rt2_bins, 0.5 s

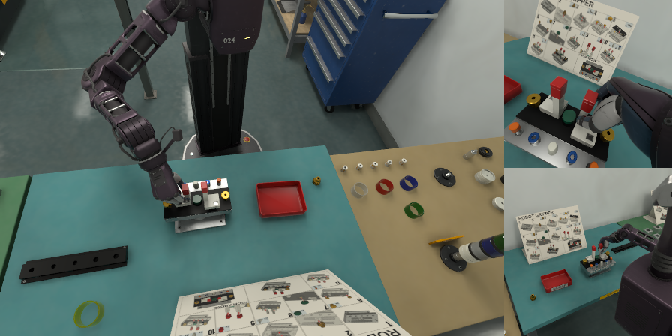R 529 -290 129, 8 42 -91, 98 -19 0, 4, tips 13 26 104, 14 50 105, 6 36 59, -8 34 53, -18 33 48. Base. Camera 831 -291 749, -45 28 -85, 37 92 10

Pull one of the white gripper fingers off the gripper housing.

0 130 130 135 128 128 128 255 128 129 128 128 128 128 128 128 124 128 128 126 128 128 126 128 128 128
